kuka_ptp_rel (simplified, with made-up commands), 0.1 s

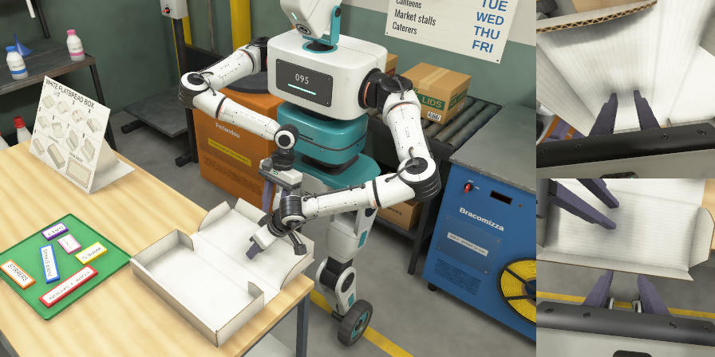R joints 89 1 -110 112 -112 79 118, 327 41 860, 25 -1 -97, -2 -100 0, 50. L joints 79 44 -103 96 103 -47 -49, 453 88 839, -1 -51 -86, 100 -2 0, 34. Torso joints 392. Base. Camera 1120 746 1784, -60 -54 -59, -66 75 -2

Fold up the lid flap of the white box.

R: PTP_REL {A1 0.03, A2 0.38, A3 -0.01, A4 -0.62, A5 0.10, A6 -0.34, A7 -0.95}
R: GRIP(50.1)
L: GRIP(35.0)
